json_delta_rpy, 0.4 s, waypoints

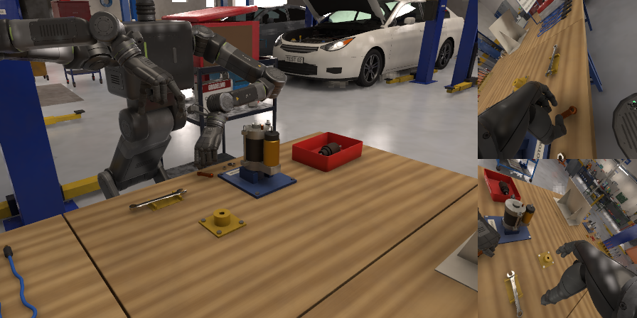R 402 -249 1082, 0 0 -100, 87 50 0, 92, tips 15 -7 124, 24 100 125, 6 100 125, -10 40 66, -22 39 59. L 318 -44 831, 0 0 -100, -37 93 0, 10, tips 17 -29 107, 18 -64 107, 6 -43 74, -10 -40 66, -22 -39 60. Base. Camera 1147 -740 1312, -64 66 -39, 72 69 -2

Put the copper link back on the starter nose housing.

{"right": {"position": {"x": 0.4, "y": 2.5, "z": 0.1}, "rotation": {"roll": -0.1, "pitch": 0.1, "yaw": 0.0}, "thumb": {"thumb_x": 0.1, "thumb_y": -0.3, "thumb_z": 0.0}, "index": {"index_x": -0.1, "index_y": 0.0, "index_z": 0.0}, "middle": {"middle_x": 0.0, "middle_y": 0.2, "middle_z": 0.0}, "ring": {"ring_x": -0.1, "ring_y": 0.2, "ring_z": -0.4}, "little": {"little_x": 0.2, "little_y": 0.0, "little_z": 0.0}}, "left": {"position": {"x": -1.3, "y": 0.5, "z": -35.1}, "rotation": {"roll": -0.2, "pitch": -0.4, "yaw": -0.5}, "thumb": {"thumb_x": 0.0, "thumb_y": -1.5, "thumb_z": 0.0}, "index": {"index_x": -0.3, "index_y": 0.4, "index_z": 0.6}, "middle": {"middle_x": 0.0, "middle_y": -0.2, "middle_z": -0.5}, "ring": {"ring_x": -0.1, "ring_y": -0.1, "ring_z": -0.6}, "little": {"little_x": 0.2, "little_y": 0.0, "little_z": 0.0}}, "base": {"forward": -0.1, "left": 0.0, "turn_left": 0.0}}
